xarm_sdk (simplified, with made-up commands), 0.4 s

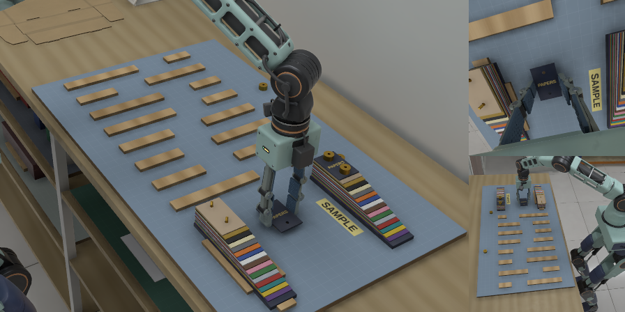R 512 -359 39, 0 0 -100, 100 4 0, 49. Base. Camera -142 -1113 894, 47 65 -60, 83 -55 5
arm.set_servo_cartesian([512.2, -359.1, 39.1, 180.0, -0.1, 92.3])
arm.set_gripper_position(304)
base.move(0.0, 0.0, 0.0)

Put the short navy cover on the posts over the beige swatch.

arm.set_servo_cartesian([512.2, -359.1, 39.1, 179.9, -0.1, 92.3])
arm.set_gripper_position(280)
base.move(-0.1, -0.1, 0.0)
